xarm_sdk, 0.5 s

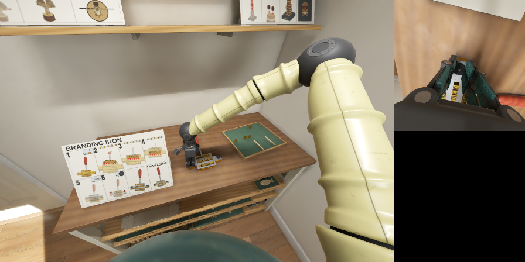R 595 77 45, 0 0 -100, 97 23 0, 22. Base. Camera 135 5 663, 77 6 -64, 7 -100 0
arm.set_servo_cartesian([594.7, 76.6, 45.4, -179.9, 0.2, 103.5])
arm.set_gripper_position(167)
base.move(0.0, 0.0, 0.0)

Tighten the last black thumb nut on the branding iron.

arm.set_servo_cartesian([594.8, 77.3, 45.2, -180.5, 0.2, 40.7])
arm.set_gripper_position(89)
